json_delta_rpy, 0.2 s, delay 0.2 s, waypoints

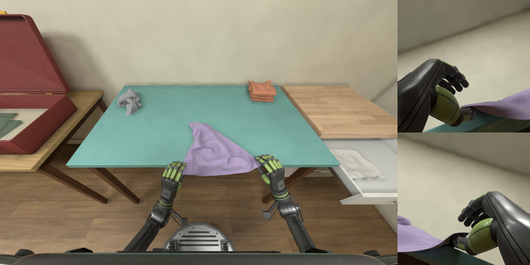R 400 -265 836, 89 46 -4, 4 2 100, 25, tips 15 26 125, 21 67 126, 4 66 126, -12 67 122, -28 74 110. L 375 66 824, 91 -42 3, 3 -1 -100, 36, tips 15 -20 124, 21 -71 125, 4 -71 125, -13 -71 122, -28 -73 109. Base. Head 0 48. Camera 98 -1 1364, 67 0 -74, 0 -100 0

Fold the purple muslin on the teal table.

{"right": {"position": {"x": -0.5, "y": -0.2, "z": -5.7}, "rotation": {"roll": -0.3, "pitch": -0.2, "yaw": 0.0}, "grip": 0.09, "thumb": {"thumb_x": 0.1, "thumb_y": 8.9, "thumb_z": 0.0}, "index": {"index_x": 0.0, "index_y": -9.4, "index_z": 0.1}, "middle": {"middle_x": 0.0, "middle_y": -9.7, "middle_z": 0.1}, "ring": {"ring_x": 0.0, "ring_y": -9.7, "ring_z": 0.0}, "little": {"little_x": -0.1, "little_y": -7.4, "little_z": 0.0}}, "left": {"position": {"x": 0.7, "y": -0.4, "z": -6.2}, "rotation": {"roll": 0.4, "pitch": 0.5, "yaw": 0.0}, "grip": 0.25, "thumb": {"thumb_x": 0.0, "thumb_y": -6.1, "thumb_z": 0.0}, "index": {"index_x": 0.0, "index_y": 6.5, "index_z": 0.0}, "middle": {"middle_x": 0.0, "middle_y": 8.1, "middle_z": 0.0}, "ring": {"ring_x": 0.0, "ring_y": 9.6, "ring_z": 0.0}, "little": {"little_x": -0.1, "little_y": 8.0, "little_z": 0.0}}, "base": {"forward": -0.7, "left": -0.5, "turn_left": 0.0}}
